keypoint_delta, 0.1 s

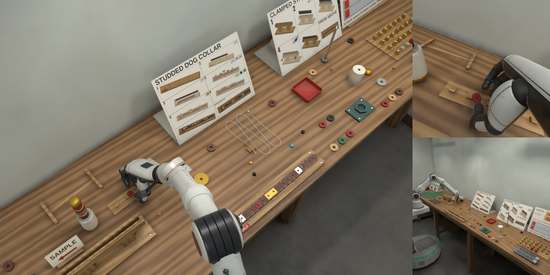R -279 1342 606, -31 93 -20, -66 -6 75, 21, tips 24 37 154, 24 97 156, 9 62 105, -14 57 94, -30 55 84. Base. Camera 1361, 0 85 53, 100 0 0

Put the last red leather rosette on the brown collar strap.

R495510497503500497497500504t500500500m500500500r500501500l500500500 B500500500
